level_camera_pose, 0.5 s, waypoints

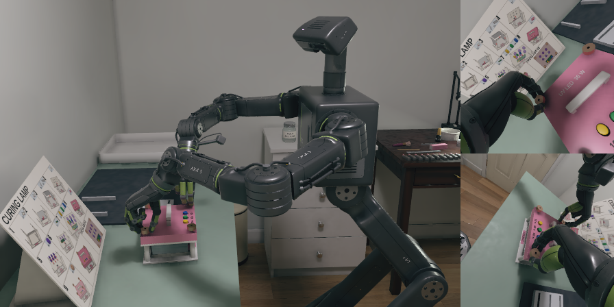R -134 554 1242, 0 100 0, -14 0 -99, 17, tips 15 31 124, 23 63 125, 6 63 124, -10 41 57, -21 41 52. L -238 553 1064, 0 100 -1, 99 -1 -15, 16, tips 16 -31 124, 24 -62 125, 6 -63 125, -10 -42 57, -22 -41 51. Base. Camera 661, -1 31 95, 100 2 0
R466639560500600500486500401017t500500500i500500500m500500500r500500500l500500500 L441638516500600499599499485016t500500500i500500500m500500500r500500500l500500500 B500500500

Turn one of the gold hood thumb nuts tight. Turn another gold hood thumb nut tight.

R466638560500600499421499439003t501515495i499493498m500494498r500502499 L440638516500600500561500421001t501485495i499508497m500507497r500500499l500499500
